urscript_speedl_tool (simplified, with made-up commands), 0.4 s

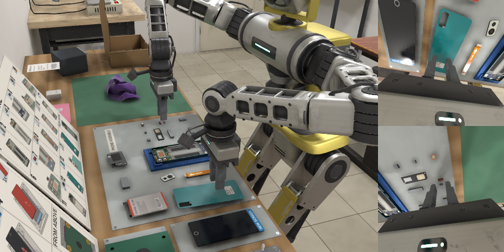R -81 562 1053, 0 100 0, -30 0 95, 23. L 67 547 702, 0 100 0, -31 0 95, 23. Base. Camera 596, 0 50 87, 100 0 0

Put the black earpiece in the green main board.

right: speedl(in_tool([0.001, 0.002, 0.006, 0.00, 0.00, 0.00]), a=5)
right: rq_move(202)
left: speedl(in_tool([0.000, 0.000, 0.000, 0.00, 0.00, 0.00]), a=5)
left: rq_move(202)
set_base([0.000, 0.000, 0.000])
